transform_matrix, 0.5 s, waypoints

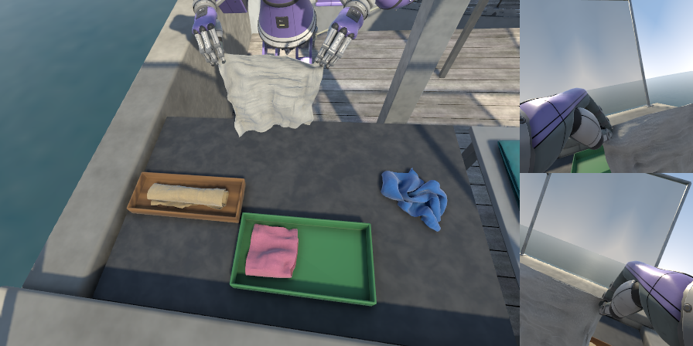R 568 -105 1187, 52 31 -80, 84 0 54, 0, tips 14 42 125, 20 51 126, 4 49 125, -12 47 122. L 568 161 1186, 47 -50 -73, -84 -1 -54, 0, tips 14 -46 122, 19 -54 125, 5 -55 124, -13 -50 122. Base. Camera 1198 145 1647, -51 -17 -85, -15 98 -11
right matrix: -0.169 0.838 0.518 0.568 0.952 0.002 0.307 -0.105 0.256 0.545 -0.798 1.187; gripper: 0.000; thumb: 0.014 0.042 0.125; index: 0.020 0.051 0.126; middle: 0.004 0.049 0.125; ring: -0.012 0.047 0.122
left matrix: -0.267 -0.839 0.475 0.568 -0.867 -0.006 -0.498 0.161 0.421 -0.545 -0.725 1.186; gripper: 0.000; thumb: 0.014 -0.046 0.122; index: 0.019 -0.054 0.125; middle: 0.005 -0.055 0.124; ring: -0.013 -0.050 0.122
base: 0.000 0.000 0.000

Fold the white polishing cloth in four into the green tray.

right matrix: -0.169 0.839 0.518 0.569 0.952 0.002 0.307 -0.106 0.256 0.545 -0.798 1.187; thumb: 0.018 0.070 0.112; index: 0.019 0.033 0.117; middle: 0.005 0.042 0.121; ring: -0.012 0.048 0.122
left matrix: -0.267 -0.839 0.474 0.569 -0.867 -0.005 -0.498 0.161 0.420 -0.544 -0.726 1.186; thumb: 0.018 -0.063 0.114; index: 0.019 -0.040 0.119; middle: 0.004 -0.050 0.122; ring: -0.013 -0.051 0.122
base: -0.027 -0.017 0.000
